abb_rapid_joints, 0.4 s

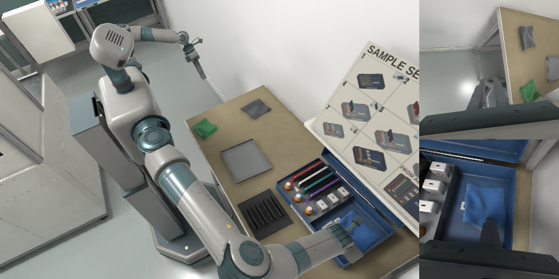R joints 84 82 -116 85 92 -32 -1, 552 -674 26, 42 2 -91, 6 -100 0, 0. L joints 65 89 -82 109 107 -58 14, 461 469 117, 14 -42 -90, 0 -90 43, 23. Torso joints 748. Base. Camera 135 -803 1078, 12 63 -77, 90 -40 -18
T_ROB_R: MoveAbsJ [84.1,82.4,-116.5,85.4,92.4,-32.4,-1.2], vmax, fine, tool0;
T_ROB_R: g_MoveTo 0.0;
T_ROB_L: MoveAbsJ [64.5,88.6,-82.3,109.3,107.0,-57.8,13.7], vmax, fine, tool0;
T_ROB_L: g_MoveTo 23.2;
Set_torso [748.4];
Set_base [0.0,0.0,0.0];

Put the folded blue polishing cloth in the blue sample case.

T_ROB_R: MoveAbsJ [86.2,83.9,-114.8,87.4,90.7,-36.1,0.0], vmax, fine, tool0;
T_ROB_R: g_MoveTo 0.4;
